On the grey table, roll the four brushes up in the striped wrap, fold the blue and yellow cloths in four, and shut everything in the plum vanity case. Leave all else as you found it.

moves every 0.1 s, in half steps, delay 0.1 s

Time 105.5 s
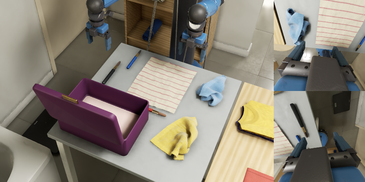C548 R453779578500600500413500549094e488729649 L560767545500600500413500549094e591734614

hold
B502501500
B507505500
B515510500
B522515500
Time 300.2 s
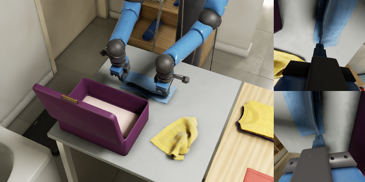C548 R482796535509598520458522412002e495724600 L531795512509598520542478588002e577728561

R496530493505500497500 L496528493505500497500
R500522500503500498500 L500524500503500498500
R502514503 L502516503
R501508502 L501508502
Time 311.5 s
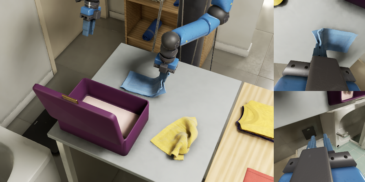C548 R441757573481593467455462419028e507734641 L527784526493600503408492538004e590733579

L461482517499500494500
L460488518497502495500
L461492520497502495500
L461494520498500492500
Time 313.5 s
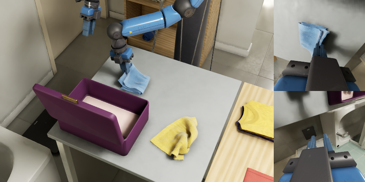C548 R441757573481593467455462419028e507734641 L486792545519598492410521539003e550719572

L487534505497500495500
L493528504498500497500
L498522501498500497500
L500516500
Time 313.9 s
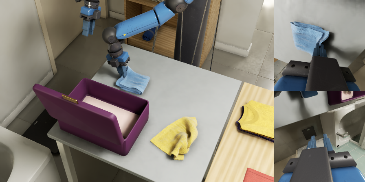C548 R441758573481593467455462419028e507734641 L483799546523597490412525539003e541712571

L500510500
hold
hold
hold
L501500502500500500522
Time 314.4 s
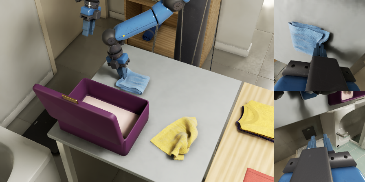C548 R441757573481593467455462419028e507734641 L483801546524597490412526539003e539709570

hold
hold
hold
hold
hold
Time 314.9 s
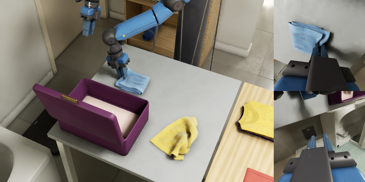C548 R441757573481593467455462419028e507734641 L483801546523597490412526539016e539710571

hold
hold
L497488499
L496476500501500502500
L503464501502500508500
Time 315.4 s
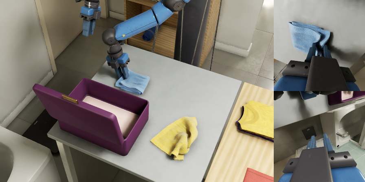C548 R441757573481593467455462419028e507734641 L483800546524597490412526539025e539710571

L512456498505500513500
L528462489506498519500
L547472481507498526500
L557482475508496527500
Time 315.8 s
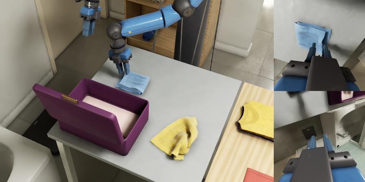C548 R441758573481593467455462419028e506734641 L485792545514599493409515539025e552720572

L559488474508496527500
L557494475508498527500
L554500477508498527500
L551510481508496527500
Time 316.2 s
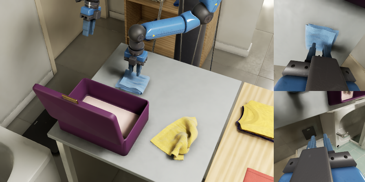C548 R441757573481593467455462419028e507734641 L498789539492600500408493538025e574730575

L546520484508496527500
L538526486507496526500
L533526489506496524500
L524522494505498518500
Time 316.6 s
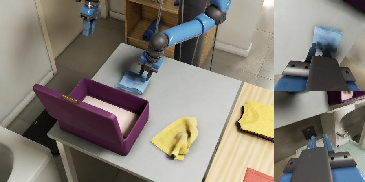C548 R441757573481593467455462419028e507734641 L508793535472596505410472534025e589733579

L513514495503500510500
L505508497500500504500
L502502499
L501500502500500500500
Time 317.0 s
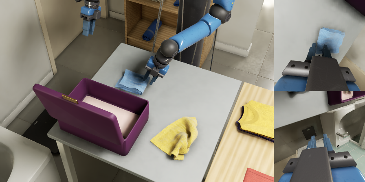C548 R441757573481593467455462419028e507734641 L511796534463593508413463532025e593734582

hold
hold
L500504500
L497508499
L493514499
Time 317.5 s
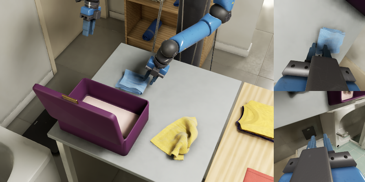C548 R441757573481593467455462419028e507734641 L511797534463593508413463532025e593734582

L492520502
L492522502500502500500
L491522500
L491522500
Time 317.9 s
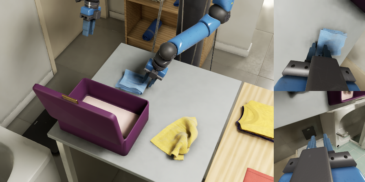C548 R441757573481593467455462419028e507734641 L510801534463593508413463533025e592734581

L494518501
L496512500
L496508500
L498504501
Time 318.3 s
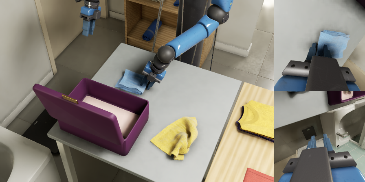C548 R441757573481593467455462419028e507734641 L508805535463593508413463533025e590734580

hold
hold
L500502500500502500493
hold
hold
